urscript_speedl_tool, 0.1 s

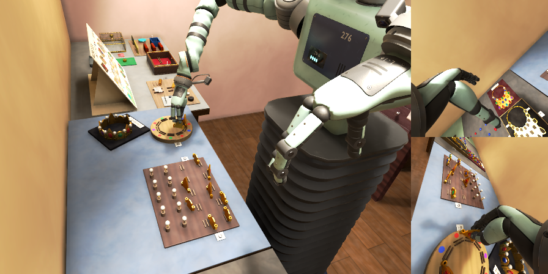R -63 563 834, -1 100 -2, -39 -2 -92, 0, tips 13 32 104, 20 44 106, 6 47 105. L 128 189 219, 0 100 0, 94 0 35, 81, tips 13 10 103, 18 -89 104, 3 -90 105. Base. Camera 651, 3 61 79, 100 -6 0

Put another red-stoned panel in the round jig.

speedl(in_tool([-0.074, -0.077, 0.001, 0.03, -0.06, -0.46]), a=5) # right
rq_move(255) # right
set_thumb([0.000, 0.000, 0.000]) # right
set_index([0.000, 0.000, 0.000]) # right
set_middle([0.000, 0.000, 0.000]) # right
speedl(in_tool([-0.005, -0.002, 0.002, 0.00, 0.00, 0.00]), a=5) # left
rq_move(0) # left
set_thumb([0.000, 0.000, 0.000]) # left
set_index([0.000, 0.000, 0.000]) # left
set_middle([0.000, 0.000, 0.000]) # left
set_base([0.000, 0.000, 0.00])
